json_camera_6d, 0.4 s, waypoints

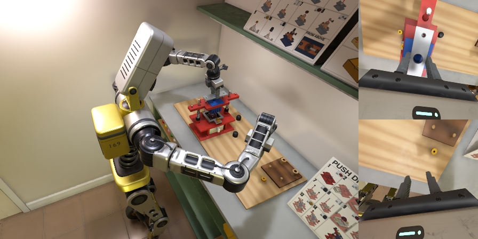R 349 163 1027, 0 75 67, 81 39 -44, 40. L 203 -142 1244, 18 68 71, 41 61 -68, 39. Base. Camera 987, 0 -75 -66
{"right": {"position": [0.349, 0.163, 1.027], "rotation": [0.586, -0.540, 0.605, 0.810, 0.389, -0.438], "gripper": 0.040}, "left": {"position": [0.203, -0.142, 1.244], "rotation": [0.894, -0.416, 0.166, 0.409, 0.605, -0.683], "gripper": 0.039}, "base": [0.000, 0.000, 0.000]}

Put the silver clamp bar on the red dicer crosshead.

{"right": {"position": [0.349, 0.163, 1.027], "rotation": [0.586, -0.540, 0.604, 0.810, 0.389, -0.438], "gripper": 0.040}, "left": {"position": [0.203, -0.141, 1.247], "rotation": [0.894, -0.417, 0.165, 0.409, 0.605, -0.683], "gripper": 0.000}, "base": [0.000, 0.000, 0.000]}
